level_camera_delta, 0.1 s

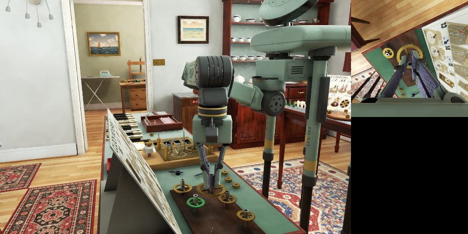R 79 270 552, 0 100 0, -99 0 16, 10. Base. Camera 415, 0 22 98, 100 2 0

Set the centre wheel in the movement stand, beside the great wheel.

R494463555500500500490 B500500500
